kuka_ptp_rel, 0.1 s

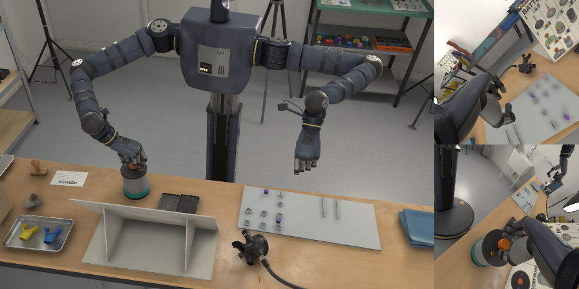R joints 67 49 -74 90 111 -77 -75, 493 -188 143, 1 0 -100, -32 95 0, 27, tips 15 25 124, 24 68 125, 6 67 125, -10 40 66, -21 39 59. L joints 99 93 -100 128 66 -60 41, 441 378 235, 0 0 -100, -100 1 0, 15, tips 17 -26 107, 17 -68 108, 6 -43 74, -10 -41 66, -22 -39 60. Torso joints 834. Base. Camera 1375 335 1112, -73 -18 -66, -26 96 3

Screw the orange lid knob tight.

R: PTP_REL {A1 -0.06, A2 0.01, A3 0.09, A4 -0.01, A5 -0.04, A6 -0.24, A7 -0.20}
R: GRIP(21.3)
R: SET_index({index_x 0.0, index_y -2.5, index_z 0.0})
R: SET_middle({middle_x 0.0, middle_y -1.6, middle_z 0.0})
L: PTP_REL {A1 0.04, A2 0.06, A3 0.05, A4 0.20, A5 -0.06, A6 -0.12, A7 0.12}
L: GRIP(15.0)
